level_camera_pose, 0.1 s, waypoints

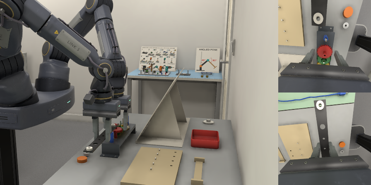R -116 355 985, 0 100 0, -97 0 23, 27. L -89 384 1190, 0 100 1, -97 0 23, 68. Base. Camera 1257, 0 21 98, 100 -1 0
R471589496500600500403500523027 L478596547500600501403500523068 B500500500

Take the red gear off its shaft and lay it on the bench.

R471589496500600500402500521000 L478597548500600501403500523068
